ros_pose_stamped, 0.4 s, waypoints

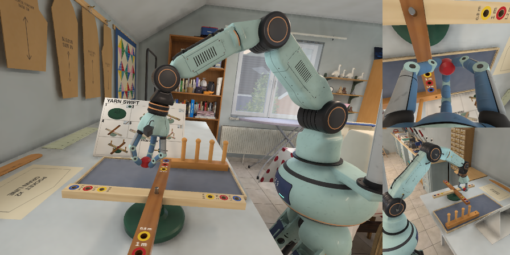R 581 215 978, 17 6 -98, 89 -43 12, 24, tips 0 -19 145, 18 10 145, -18 10 146. Base. Camera 422 728 1212, 6 -97 -22, -99 -8 8
pose: {position: {x: 0.5810, y: 0.2148, z: 0.9777}, orientation: {x: 0.842, y: 0.532, z: 0.086, w: 0.019}}
gripper: {position: 0.0242}
thumb: {thumb_x: 0.0000, thumb_y: -0.0189, thumb_z: 0.1455}
index: {index_x: 0.0184, index_y: 0.0105, index_z: 0.1449}
middle: {middle_x: -0.0177, middle_y: 0.0100, middle_z: 0.1457}
base: {forward: 0.0000, left: 0.0000, turn_left: 0.000}

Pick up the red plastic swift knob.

pose: {position: {x: 0.5307, y: 0.2950, z: 0.9873}, orientation: {x: 0.804, y: 0.588, z: 0.083, w: 0.010}}
gripper: {position: 0.0097}
thumb: {thumb_x: 0.0000, thumb_y: 0.0023, thumb_z: 0.1339}
index: {index_x: -0.0077, index_y: -0.0041, index_z: 0.1286}
middle: {middle_x: 0.0092, middle_y: -0.0058, middle_z: 0.1280}
base: {forward: -0.0001, left: 0.0000, turn_left: 0.000}
